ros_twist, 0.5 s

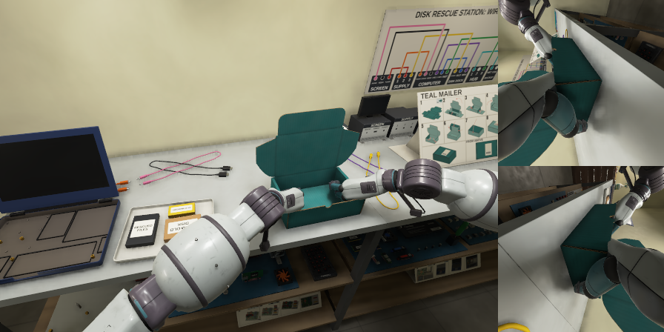R 812 -112 26, 82 -6 -57, 2 100 -8, 5, tips 20 40 155, 30 66 153, 5 66 155. L 805 120 25, 80 7 -59, -7 100 2, 26, tips 18 -34 153, 29 -80 153, 6 -82 152. Base. Camera 248 325 586, 80 -16 -58, -21 -98 -2

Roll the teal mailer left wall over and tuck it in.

right_twist: {linear: {x: -0.001, y: -0.004, z: 0.018}, angular: {x: 0.03, y: 0.02, z: 0.02}}
right_gripper: {position: 0.017}
right_thumb: {thumb_x: 0.001, thumb_y: -0.012, thumb_z: -0.001}
right_index: {index_x: 0.001, index_y: 0.019, index_z: 0.001}
right_middle: {middle_x: 0.000, middle_y: 0.017, middle_z: 0.000}
left_twist: {linear: {x: -0.001, y: 0.001, z: 0.019}, angular: {x: -0.01, y: 0.02, z: -0.03}}
left_gripper: {position: 0.079}
left_thumb: {thumb_x: 0.004, thumb_y: 0.035, thumb_z: 0.000}
left_index: {index_x: 0.001, index_y: -0.058, index_z: -0.006}
left_middle: {middle_x: 0.000, middle_y: -0.040, middle_z: 0.003}
cmd_vel: {linear: {x: 0.000, y: 0.000}, angular: {z: 0.000}}
